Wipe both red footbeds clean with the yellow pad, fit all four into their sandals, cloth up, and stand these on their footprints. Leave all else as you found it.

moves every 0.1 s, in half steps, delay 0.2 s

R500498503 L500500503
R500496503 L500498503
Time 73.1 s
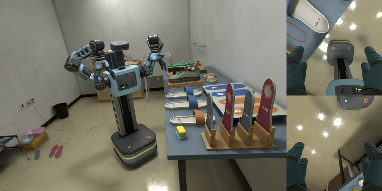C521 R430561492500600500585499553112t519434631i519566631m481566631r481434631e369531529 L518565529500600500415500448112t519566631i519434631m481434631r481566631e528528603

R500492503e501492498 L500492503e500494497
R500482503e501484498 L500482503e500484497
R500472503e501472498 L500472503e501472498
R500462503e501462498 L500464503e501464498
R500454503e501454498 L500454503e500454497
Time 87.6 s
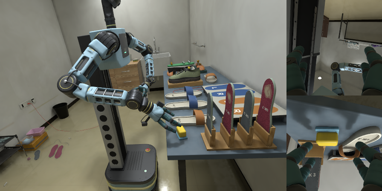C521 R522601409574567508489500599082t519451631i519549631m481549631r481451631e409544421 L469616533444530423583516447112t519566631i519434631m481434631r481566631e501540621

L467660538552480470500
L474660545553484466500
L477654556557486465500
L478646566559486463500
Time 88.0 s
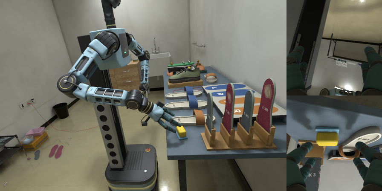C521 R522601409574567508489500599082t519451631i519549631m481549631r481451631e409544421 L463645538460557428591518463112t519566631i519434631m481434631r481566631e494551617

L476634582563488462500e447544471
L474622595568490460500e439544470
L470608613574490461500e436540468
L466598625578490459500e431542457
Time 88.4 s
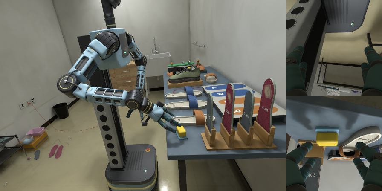C521 R522601409574567508489500599082t519451631i519549631m481549631r481451631e409544421 L459670550480584450597508475112t519566631i519434631m481434631r481566631e484559612

L465590635580492458500
L465582637580492460500
L471568619569494464500
L476550594556494473500
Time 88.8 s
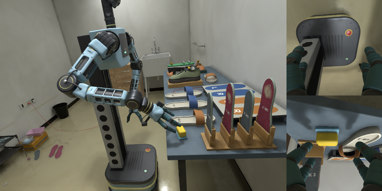C521 R522601409574567508489501599082t519451631i519549631m481549631r481451631e410544421 L454688572503600491598495481112t519566631i519434631m481434631r481566631e471566604

L487528557535496482500
hold
L501504508
hold
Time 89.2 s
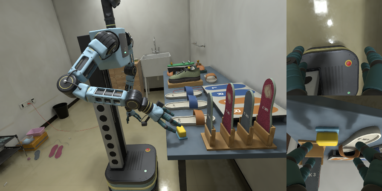C521 R522601409574567508489500599082t519451631i519549631m481549631r481451631e410544421 L451696588518596520597486481112t519566631i519434631m481434631r481566631e460571591

L502502500502500500500
hold
hold
L500500500
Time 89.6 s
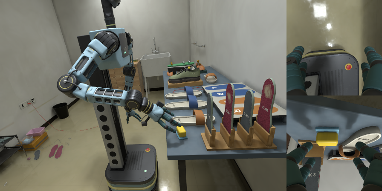C521 R522601409574567508489500599082t519451631i519549631m481549631r481451631e410544421 L451696588519596522597486481112t519566631i519434631m481434631r481566631e460571590

hold
hold
R502500500
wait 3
R508506497t500505500i500496500m500496500r500504500
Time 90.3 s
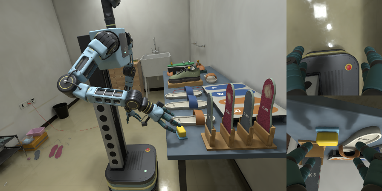C521 R522601409574567508489500599082t519451631i519549631m481549631r481451631e410544421 L451696588519596522597486481112t519566631i519434631m481434631r481566631e460571590

R517516490500502500500
R528528483502504500500t500502500m500497500
R535538480502506500500t500510500i500485500m500485500r500515500
R532542484t500504500i500495500m500495500r500505500
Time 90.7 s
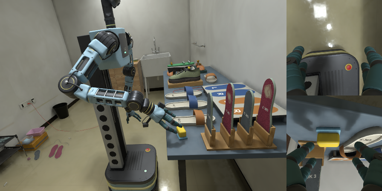C521 R524604408574567507490500600074t519455631i519546631m481546631r481454631e412546420 L451696588519596522597486481112t519566631i519434631m481434631r481566631e460571590

R525540491t500499500i500501500m500501500r500499500
R516532498
R510522501
Rt500499500
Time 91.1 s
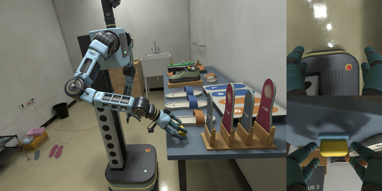C521 R529610405574567506492499600069t519457631i519542632m481542632r481458632e418550420 L451696588519596522597486481112t519566631i519434631m481434631r481566631e460571590

hold
hold
hold
R500500502t500512500i500489500m500489500r500511500
R500500500498502498500
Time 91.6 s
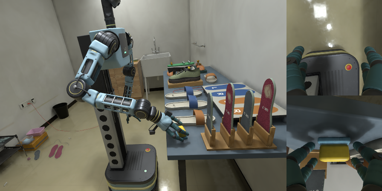C521 R530612406574567506492499600072t519455631i519544632m481544632r481456632e419550420 L451696588519596522597486481112t519566631i519434631m481434631r481566631e460571590

Rt500511500i500489500m500490500r500511500
Rt500500499i500500499m500494499
R498500502t500508499i500486498m500489498r500511498
Rt500518496i500472493m500476494r500523494
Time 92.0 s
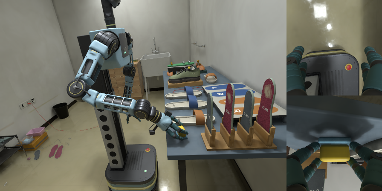C521 R530612405575566505493500600057t519464631i519538632m481536632r481466632e419551420 L451696588519596522597486481112t519566631i519434631m481434631r481566631e460571590

Rt500525494i500463489m500467490r500533489
Ri500465489
Rt500521495m500468490
Ri500467490
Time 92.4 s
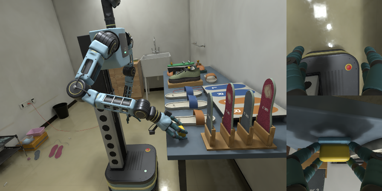C521 R530612406575566505493500600050t518467630i519534631m481533631r481467631e419551421 L451696588519596522597486481112t519566631i519434631m481434631r481566631e460571590

R496494499
R486480500
R474456499
R460430499502500498500
R462410495509506489500
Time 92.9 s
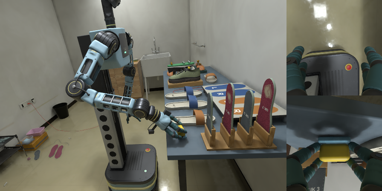C521 R528609405574567505493500600050t518467630i519534631m481533631r481468631e416549421 L451696588519596522597486481112t519566631i519434631m481434631r481566631e460571590

R477398491521512478500e450464512
R502390486535522462500
R527382481547530447500
R545378478556536437500
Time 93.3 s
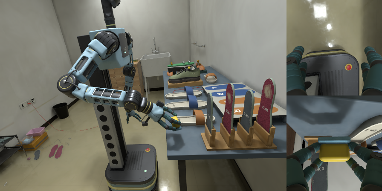C521 R523593404581558507499490600050t518467630i519534631m481533631r481468631e408543423 L451696588519596522597486481112t519566631i519434631m481434631r481566631e460571590

R553376477563538433500
R556378475567540432500
R554382471569542434500
R548390468573544437500
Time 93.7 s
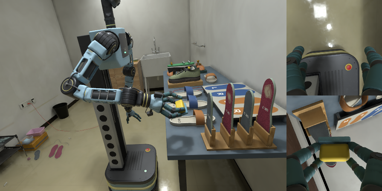C521 R531571400597524501510455589050t518467630i519534631m481533631r481468631e410552432 L451696588519596522597486481112t519566631i519434631m481434631r481566631e460571590

R543396463574544441500
R537404460578544445500
R532410456579542450500
R528418455583540452500
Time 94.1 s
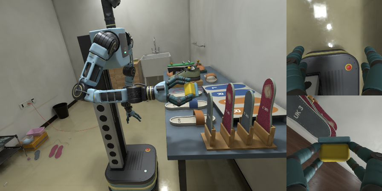C521 R539553393598494479507420559050t518467630i519534631m481533631r481468631e416559437 L451696588519596522597486481112t519566631i519434631m481434631r481566631e460571590

R526430455586540457500
R527444459589538463500e550478426
R529458465592536471500
R532472472594532478500
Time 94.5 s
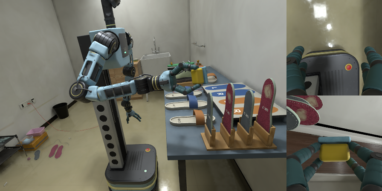C521 R544540384586486452492401514050t518467630i519534631m481533631r481468631e421554422 L451696588519596522597486481112t519566631i519434631m481434631r481566631e460571590

R533484478597528484500e583506464
R534494484598524488500e589504469
R535500492598518492500e590500471
R536502501599512498500e592494473
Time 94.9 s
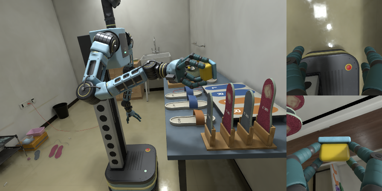C521 R549537379576509435478410462050t518467630i519534631m481533631r481468631e434554415 L451696588519596522597486481112t519566631i519434631m481434631r481566631e460571590

R537502511598506504500e596488474
R540504521599498513500e600480476
R542504534599492517500t501521495i499468490m499467489r499532489e602472479
R541508540596486520500
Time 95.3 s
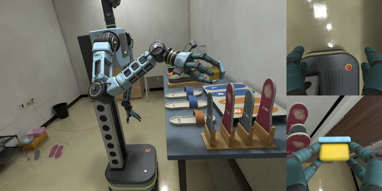C521 R556539380572545447475445420050t518467630i519534631m481533631r481468631e450553411 L451696588519596522597486481112t519566631i519434631m481434631r481566631e460571590

R539516543588484519500
R534536537569484515500
R525564525543490510500
R519582512522494505500
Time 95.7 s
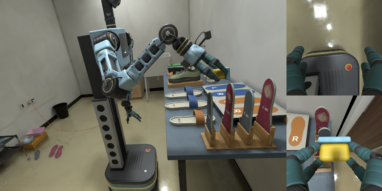C521 R563543387568572483486490401050t518467630i519534631m481533631r481468631e465549410 L451696588518596522597486481112t519566631i519434631m481434631r481566631e460571590

R514584504
R512570500
R510554501
R508534501
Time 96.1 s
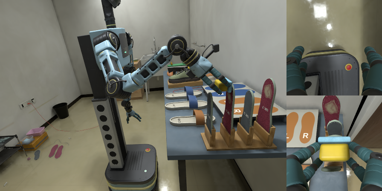C521 R566556388567574492489500401050t518467630i519534631m481533631r481468631e466552413 L451696588519596522597486481112t519566631i519434631m481434631r481566631e460571590

R504516502
R500504502
hold
hold
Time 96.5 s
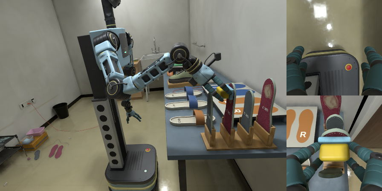C521 R567561388567574492489500401050t518467630i519534631m481533631r481468631e465553415 L451696588519596522597486481112t519566631i519434631m481434631r481566631e460571590

hold
hold
hold
R496496501
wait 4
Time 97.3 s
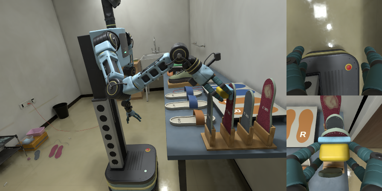C521 R567561388567574492489500401050t518467630i519534631m481533631r481468631e465553414 L451696588519596522597486481112t519566631i519434631m481434631r481566631e460571590

R500498502
R500502502i499468490m499467489r499532489
R500518502i499468490m499467489r499532489
R500536502i499468490m499467489r499532489
R500550502i499468490m499467489r499532489
R500548502i499468490m499467489r499532489
R500516502i499468490m499467489r499532489
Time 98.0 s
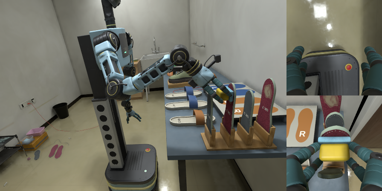C521 R567565388567574492489500401050t518467630i519534631m481533631r481468631e464555416 L451696588519596522597486481112t519566631i519434631m481434631r481566631e460571590

R500478502i499468490m499467489r499532489
R502448502i499468490m499467489r499532489
R502442502i499468490m499467489r499532489
R502474502i499468490m499467489r499532489
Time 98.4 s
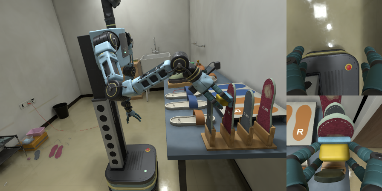C521 R567567388567574492488500401050t518467630i519534631m481533631r481468631e464555416 L451696588519596522597486481112t519566631i519434631m481434631r481566631e460571590

R502514502i499468490m499467489r499532489
R500546500i499468490m499467489r499532489
R502554500i499468490m499467489r499532489
R502522500i499468490m499467489r499532489
